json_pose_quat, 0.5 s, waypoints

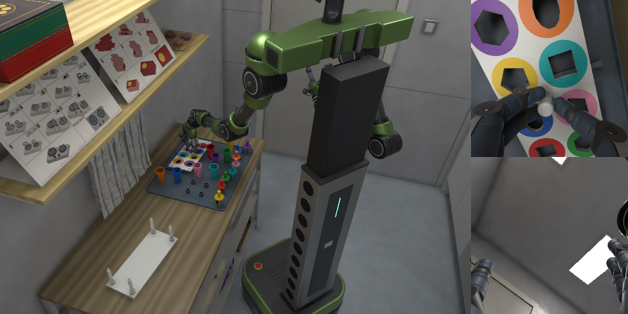R 304 -222 1351, 20 -1 98, -98 1 20, 126, tips 0 -75 146, 12 74 147, -12 74 147. L 651 283 823, -7 8 -99, 95 32 -4, 7, tips 0 12 145, 12 -13 146, -12 -13 146. Base. Camera -906 925 2122, 67 -40 -63, -51 -86 1
{"right": {"position": [0.304, -0.222, 1.351], "rotation": [0.707, 0.072, 0.067, 0.701], "gripper": 0.126, "thumb": [0.000, -0.075, 0.146], "index": [0.012, 0.074, 0.147], "middle": [-0.012, 0.074, 0.147]}, "left": {"position": [0.651, 0.283, 0.823], "rotation": [0.052, -0.583, -0.811, -0.011], "gripper": 0.007, "thumb": [0.000, 0.012, 0.145], "index": [0.012, -0.013, 0.146], "middle": [-0.012, -0.013, 0.146]}, "base": [0.000, 0.000, 0.000]}

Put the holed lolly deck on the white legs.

{"right": {"rotation": [0.707, 0.071, 0.067, 0.701]}, "left": {"position": [0.632, 0.290, 0.922], "rotation": [0.051, -0.552, -0.832, -0.012], "gripper": 0.000, "thumb": [0.000, 0.004, 0.143], "index": [0.012, -0.008, 0.144], "middle": [-0.012, -0.008, 0.144]}}
